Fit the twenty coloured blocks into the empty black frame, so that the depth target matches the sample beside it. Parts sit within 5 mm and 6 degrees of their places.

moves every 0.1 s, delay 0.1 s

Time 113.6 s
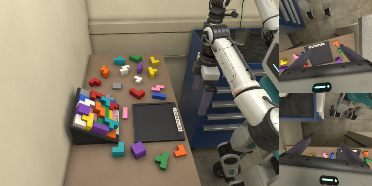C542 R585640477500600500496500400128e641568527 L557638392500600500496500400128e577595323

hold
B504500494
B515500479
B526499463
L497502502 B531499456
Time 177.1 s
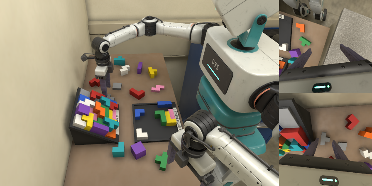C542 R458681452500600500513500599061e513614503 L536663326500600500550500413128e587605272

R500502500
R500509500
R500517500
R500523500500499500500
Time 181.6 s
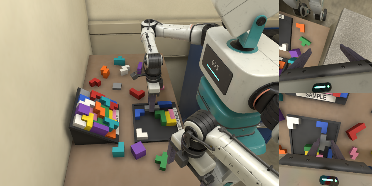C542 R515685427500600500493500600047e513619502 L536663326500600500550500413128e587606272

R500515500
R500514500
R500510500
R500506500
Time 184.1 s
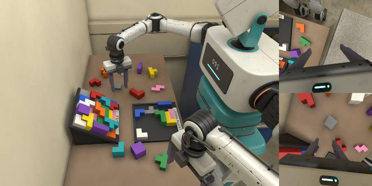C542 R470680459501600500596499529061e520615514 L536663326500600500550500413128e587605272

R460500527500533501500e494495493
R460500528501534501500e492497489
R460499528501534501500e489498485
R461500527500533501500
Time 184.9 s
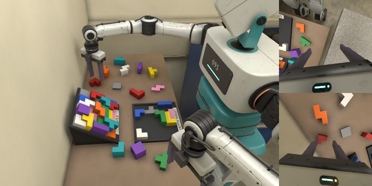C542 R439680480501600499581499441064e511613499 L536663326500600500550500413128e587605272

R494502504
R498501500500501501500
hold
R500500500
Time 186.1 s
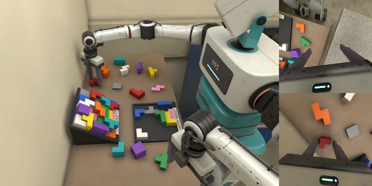C542 R438690481500600500578500438064e511618497 L536663326500600500550500413128e587605272

hold
R500500500500500500475
hold
hold
hold
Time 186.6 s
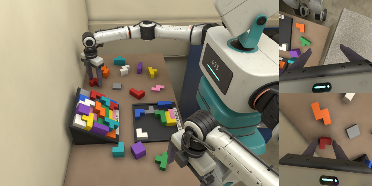C542 R438690481500600500578500438047e511618497 L536663326500600500550500413128e587605272

hold
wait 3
R501489499500499500490
R503476498
R512467494500497500500
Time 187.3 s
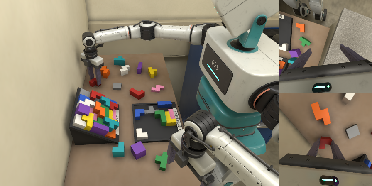C542 R438685481500600500579500439047e511616499 L536663326500600500550500413128e587605272

R524467488500495500500e510485524
R535477482500493500500e514488528
R543490478500491499500
R547497476500490498500
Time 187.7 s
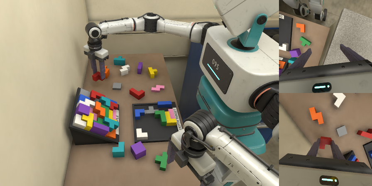C542 R450675475498600501584502446046e518612511 L536663326500600500550500413128e587605272

R547500476499490498500
R547500476499490499500
R547501475500490499500
R547501475500490498500
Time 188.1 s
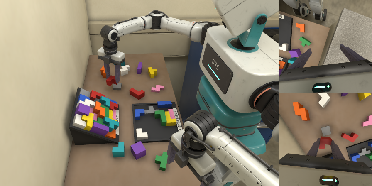C542 R470674464498600500591502459046e524613518 L536663326500600500550500413128e587605272

R547501476499490498500
R547500476499490499500e504500504
R547500475500490499500e499498499
R547501475500490498500e497500497
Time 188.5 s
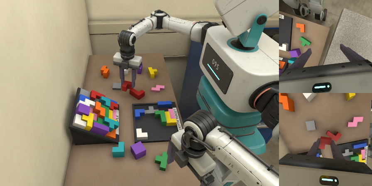C542 R491674454499600500596502474046e525613520 L536663326500600500550500413128e587605272

R547501475500490498500e494500494
R547500476499490499500
R547500476500490499500
R546500475500490499500
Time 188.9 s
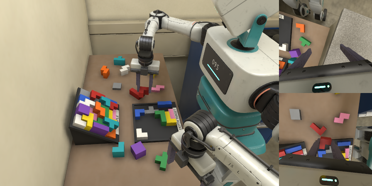C542 R512675443499600500599501489046e522613516 L536663326500600500550500413128e587605272

R545501476500490499500
R541500479499491499500
R535500482499493499500
R525500487500495499500
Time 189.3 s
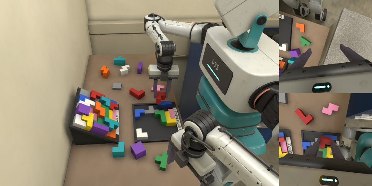C542 R531675433499600500600501503046e514614505 L536663326500600500550500413128e587605272

R515500492500497499500
R507501496
R502502499
hold
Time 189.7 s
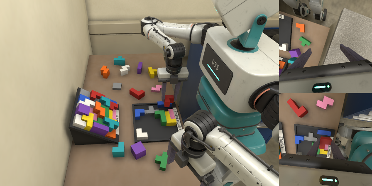C542 R537675430500600500600500507046e512615501 L536663326500600500550500413128e587605272

hold
hold
R500508500
R500515500
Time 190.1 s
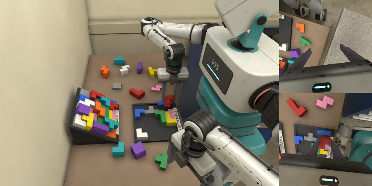C542 R536677430500600500600500507046e513616501 L536663326500600500550500413128e587605272

R500514500
R500510500
R500511500
R500513500
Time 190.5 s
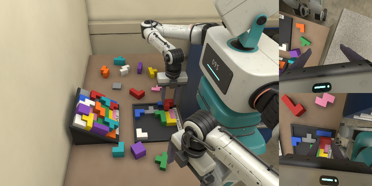C542 R536682430500600500600500507046e513619502 L536663326500600500550500413128e587605272

R500515500
R500514500
R500510500
R500505500
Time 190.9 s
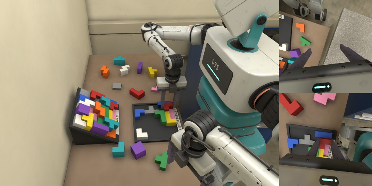C542 R536688430500600500600500507046e514623502 L536663326500600500550500413128e587605272

R500502500
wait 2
R500501500500499500515
R500501500500499500509
hold
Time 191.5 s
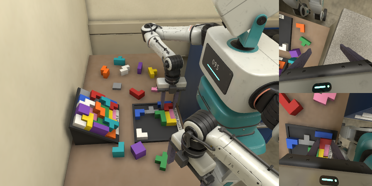C542 R536689430500600500600500508046e514623502 L536663326500600500550500413128e587605272

hold
hold
hold
R499494500
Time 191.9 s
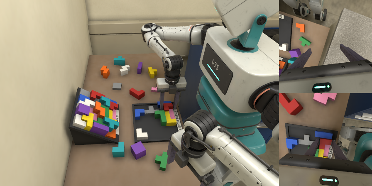C542 R537689430500600500600500508055e514623502 L536663326500600500550500413128e587605272

R499483501
R496479504500503500500
R489482510500507500500
R480489518500512500500
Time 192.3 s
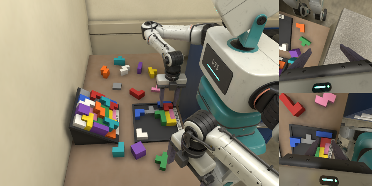C542 R534681432500600500600500503055e515619505 L536663326500600500550500413128e587605272

R470495526500518500500
R464499532500522500503e527491536
R461500534501523500500
R461500534501523500505
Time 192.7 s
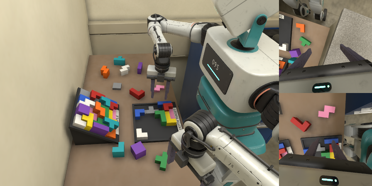C542 R521680444500600500597500476055e526615520 L536663326500600500550500413128e587605272

R461501534500523500500
R461500534500523501507
R461500534501523501500
R461500534501523500500
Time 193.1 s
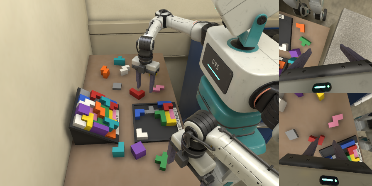C542 R503680459500600499582499443062e534614528 L536663326500600500550500413128e587605272

R461500534501523500500
R461500534501523501500
R461500534500523501500
R461500534500523501500
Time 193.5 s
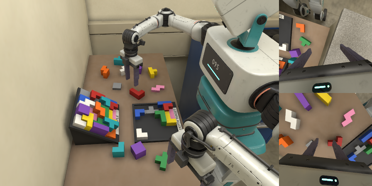C542 R486680474501600500557499418062e536614530 L536663326500600500550500413128e587605272

R461500534501523501500e494497496
R461500533501523501500e490495493
R460500533501523501500e489499491
R460500534501523501500
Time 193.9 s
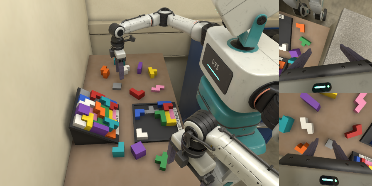C542 R468680489501600499524499403062e532613527 L536663326500600500550500413128e587605272

R461500534501523501500
R463500531501522501500
R466501527501520501500
R473502521501515501500
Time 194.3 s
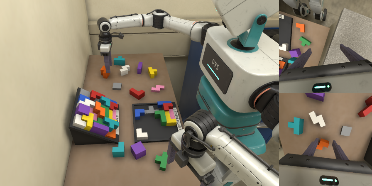C542 R452680504501600499489499401062e524614518 L536663326500600500550500413128e587605272

R482502514501509501500
R490502507501505501500
R496501502
hold
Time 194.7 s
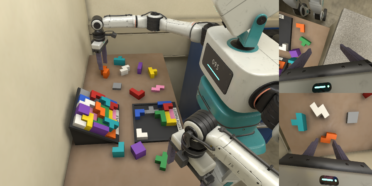C542 R445681510501600499476500403062e520614514 L536663326500600500550500413128e587605272

hold
R500510500
R500519500
R499520499
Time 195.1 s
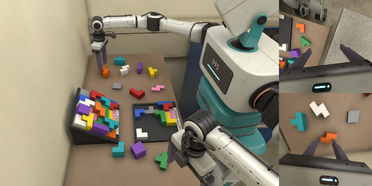C542 R445684510500600500476500403062e520615514 L536663326500600500550500413128e587605272

R499514499
R500508500
hold
hold
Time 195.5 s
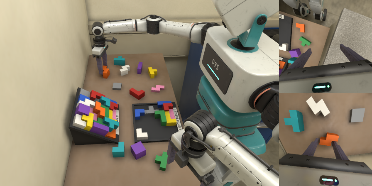C542 R445689509500600500476500403062e520617513 L536663326500600500550500413128e587605272

R500499500500500500476
hold
R500500500
hold
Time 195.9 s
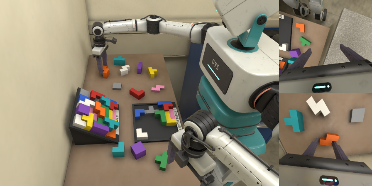C542 R445689509500600500476500403062e520617513 L536663326500600500550500413128e587605272

hold
hold
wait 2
R501488499
R502476497
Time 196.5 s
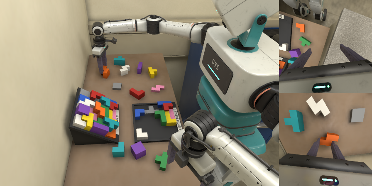C542 R445689509501600500476500403047e520617513 L536663326500600500550500413128e587605272

R509467488500499500500e508485511
R517466478500498500500e512484516
R525475468500497500500
R531488459499496499500
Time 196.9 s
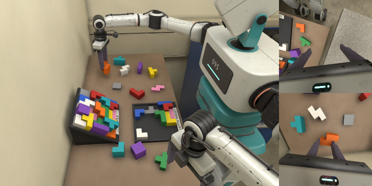C542 R452674500499600501479501402047e525611520 L536663326500600500550500413128e587605272

R533496456499496499500
R533500455499496499500
R533500455499496499500
R533500455499495499500
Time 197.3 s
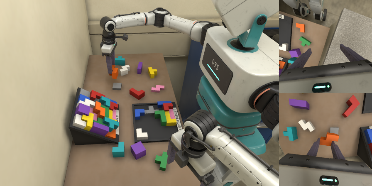C542 R465673483499600501485500401047e529612523 L536663326500600500550500413128e587605272

R534501455499495499500e497500497
R534501455499496498500e493499493
R533500454500496499500e489500489
R533500455500496499500e488500488
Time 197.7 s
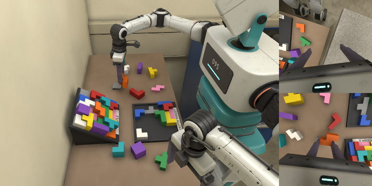C542 R480673464500600500491500400047e526612521 L536663326500600500550500413128e587605272

R533500455499496499500
R533500455499496499500
R533500456499495499500
R533500456499495499500
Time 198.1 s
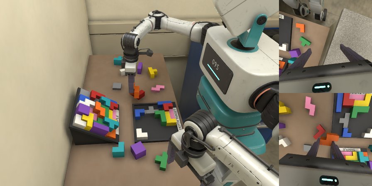C542 R494673444499600501498501400047e519613512 L536663326500600500550500413128e587605272

R533500456500496500500
R532500457500496500500
R529500461499496499500e484499467
R525500467499497499500
